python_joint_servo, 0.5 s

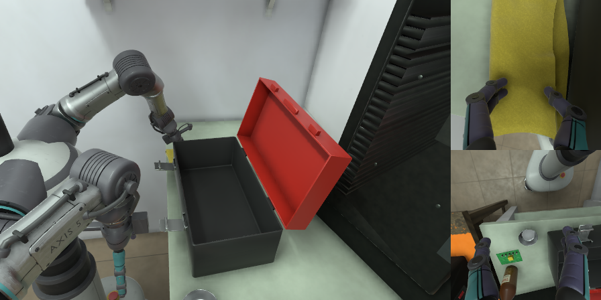R joints 161 62 50 127 -52 -95 -35, 220 -220 221, 0 0 -100, 0 100 0, 83, tips 0 -50 96, 8 49 97, -8 49 97. L joints 128 0 -32 116 113 -27 -27, 349 330 32, 42 12 -90, 13 -99 -6, 44, tips 0 28 96, 8 -27 97, -8 -27 97. Torso joints 173. Camera 300 -511 634, 18 80 -57, 98 -18 6
right.servo_j([2.815, 1.086, 0.877, 2.209, -0.905, -1.659, -0.613])
right.gripper.move(0.083)
right.move_thumb(0.000, -0.050, 0.096)
right.move_index(0.008, 0.049, 0.097)
right.move_middle(-0.008, 0.049, 0.097)
left.servo_j([2.238, -0.006, -0.566, 2.017, 1.968, -0.477, -0.474])
left.gripper.move(0.044)
left.move_thumb(0.000, 0.028, 0.096)
left.move_index(0.008, -0.027, 0.097)
left.move_middle(-0.008, -0.027, 0.097)
torso.move(0.173)

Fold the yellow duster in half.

left.servo_j([2.188, -0.022, -0.569, 2.014, 2.058, -0.507, -0.524])
